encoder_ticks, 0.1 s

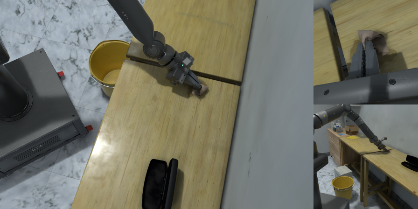R joints 16 68 -30 84 5 -12 -147, 678 -517 708, 45 -64 -62, -82 -58 0, 3. Camera 271 -885 1700, 22 34 -91, 86 -50 2
2226,2817,1703,2998,2102,1908,377,3

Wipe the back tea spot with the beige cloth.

2229,2822,1700,2985,2089,1916,390,0
